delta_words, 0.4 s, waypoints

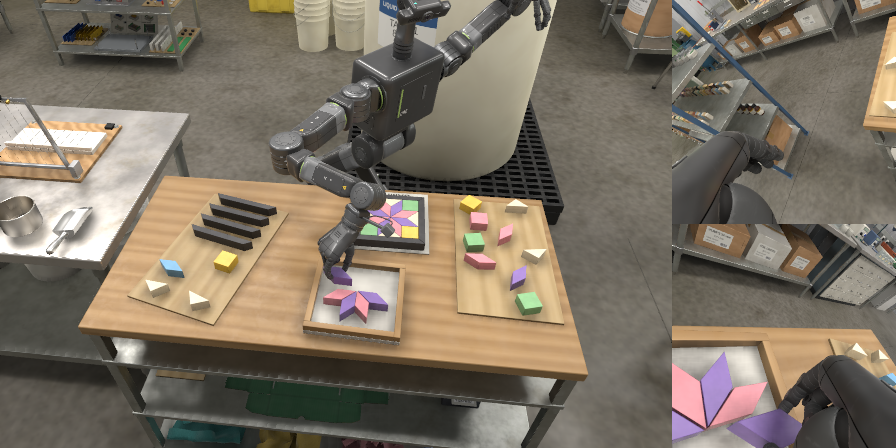R -4 1011 890, 0 100 1, -81 0 -59, 18, tips 15 24 124, 15 69 125, 7 45 63, -10 42 56, -22 42 51. L 586 649 1614, 0 100 0, -67 0 74, 96, tips 15 12 123, 21 -106 124, 4 -106 125, -13 -107 122, -28 -104 102. Base. Camera 1100, -1 69 73, 100 1 0

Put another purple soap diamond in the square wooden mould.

R right 1 down 14 near 1 tipnear 1 close 15t500511498i501490497m500499501r500500500l500500500 L right 0 B500500500
